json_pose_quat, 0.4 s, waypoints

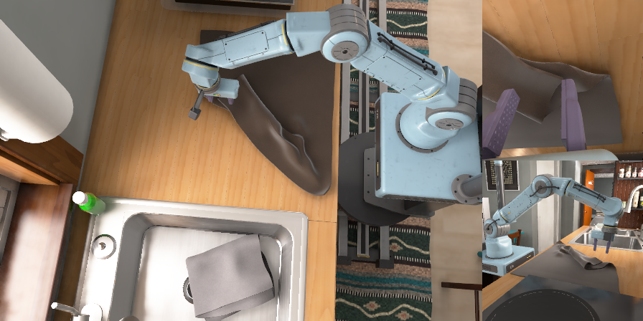R 694 9 989, -6 2 -100, 100 -7 -6, 47. Base. Camera 569 486 2057, 3 -27 -96, -100 -9 0
{"arm": {"position": [0.694, 0.009, 0.989], "rotation": [0.028, -0.733, -0.680, 0.016], "gripper": 0.047}, "base": [0.000, 0.000, 0.000]}

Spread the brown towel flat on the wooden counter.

{"arm": {"position": [0.695, -0.007, 0.940]}}
